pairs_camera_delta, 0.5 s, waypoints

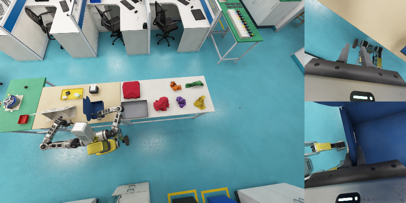R -792 239 1552, -52 39 76, -21 -92 32, 9. L -1090 304 1421, -4 34 94, 90 -39 18, 32. Base. Camera 1682, 4 -34 -94

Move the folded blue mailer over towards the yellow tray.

R: position x=-43 y=-2 z=-15 rotation rx=-1.1 ry=+7.3 rz=+20.4 grip=-2 | L: position x=+0 y=+0 z=+0 rotation rx=+0.0 ry=-0.1 rz=+0.2 | base forward=+0 left=+0 turn_left=+0.0
